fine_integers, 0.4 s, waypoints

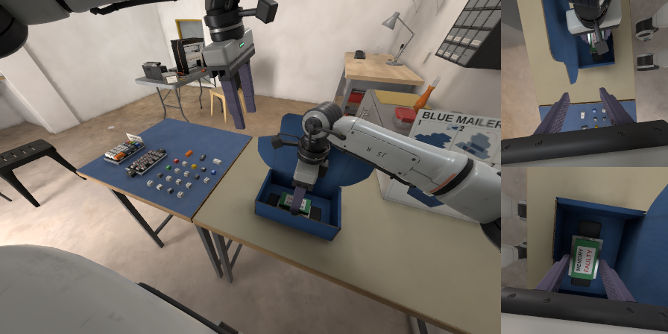R 490 26 60, 0 0 -100, 100 2 0, 66. L 519 207 282, 16 -12 -98, -99 -3 -16, 66. Base. Camera 147 33 473, 68 29 -67, 40 -92 0
48999,2646,5969,-22013,-22376,-60,6571,51948,20725,28233,-22191,21664,-3096,6612,0,0,0

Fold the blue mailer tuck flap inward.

48564,-2981,9983,-20943,-21274,-2152,6571,55002,12810,30953,-21155,20607,-3214,6612,-6,-11,-4
